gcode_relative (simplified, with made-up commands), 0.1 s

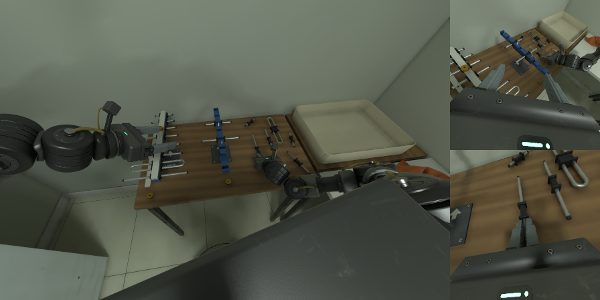R 498 -357 17, 80 -18 -58, -22 -98 0, 6. L 489 36 320, 36 -77 -53, -90 -43 0, 80. Base. Head -21 53. Camera 120 -26 684, 57 -21 -80, -35 -94 0

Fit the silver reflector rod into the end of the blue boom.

T1 G91 G1 X-0.5 Y1.0 Z14.9 A0.0 B0.0 C2.0 S0.3
